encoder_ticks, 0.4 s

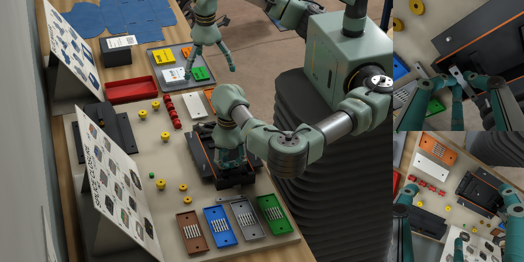R joints 114 36 -86 108 -110 125 121, 427 -150 277, 0 0 -100, 0 100 0, 142, tips 0 -82 147, 71 41 147, -71 41 147. L joints 92 31 -92 114 -123 107 -41, 436 104 87, 0 0 -100, 0 -100 0, 10, tips 0 17 147, 6 -8 144, -8 -8 144. Torso joints 319. Base. Camera 851 1388 1291, -19 -76 -62, -96 26 -2
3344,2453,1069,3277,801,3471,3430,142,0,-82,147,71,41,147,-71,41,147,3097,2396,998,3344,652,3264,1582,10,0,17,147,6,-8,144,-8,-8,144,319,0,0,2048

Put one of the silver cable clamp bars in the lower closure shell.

3344,2453,1069,3277,801,3471,3430,142,0,-82,147,71,41,147,-71,41,147,3076,2395,987,3330,647,3250,1576,0,0,6,141,2,-2,140,-3,-2,140,319,0,0,2048
